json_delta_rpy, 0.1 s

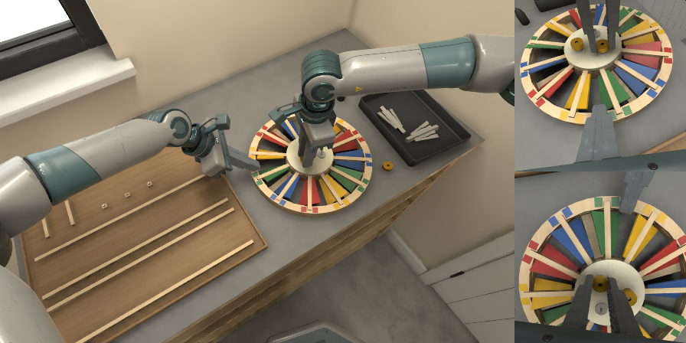R 613 -86 921, 0 0 -100, 100 -3 0, 23. L 639 43 904, -3 -62 -79, -100 5 0, 0. Base. Camera 248 128 1549, 50 -12 -86, -28 -96 -3

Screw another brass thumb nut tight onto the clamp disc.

{"right": {"grip": 0.00}}
